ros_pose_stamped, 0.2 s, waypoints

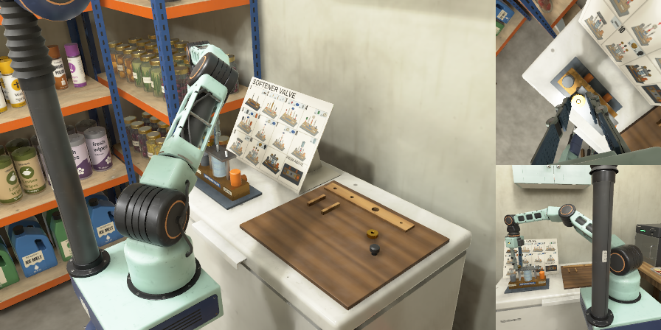R 446 498 162, 0 0 -100, 88 -48 0, 37. Base. Camera -235 -722 784, 50 73 -46, 81 -59 -7
pose: {position: {x: 0.4460, y: 0.4978, z: 0.1623}, orientation: {x: -0.861, y: -0.509, z: 0.001, w: 0.001}}
gripper: {position: 0.0370}
base: {forward: 0.0000, left: 0.0000, turn_left: 0.000}

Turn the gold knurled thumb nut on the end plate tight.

pose: {position: {x: 0.4463, y: 0.4978, z: 0.1615}, orientation: {x: -0.861, y: -0.509, z: 0.001, w: 0.001}}
gripper: {position: 0.0000}
base: {forward: -0.0001, left: 0.0002, turn_left: 0.000}
